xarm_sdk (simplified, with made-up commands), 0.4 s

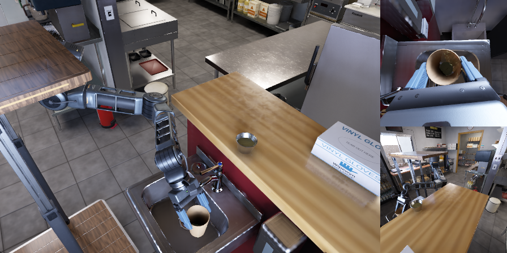R 462 -713 1111, 4 -60 -80, -100 -7 0, 76. Camera 151 -1045 1915, 48 57 -67, 77 -64 0
arm.set_servo_cartesian([462.1, -712.9, 1111.1, 179.9, -37.1, -85.9])
arm.set_gripper_position(690)

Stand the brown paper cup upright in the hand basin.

arm.set_servo_cartesian([462.4, -712.8, 1031.6, 180.0, -37.1, -85.9])
arm.set_gripper_position(680)
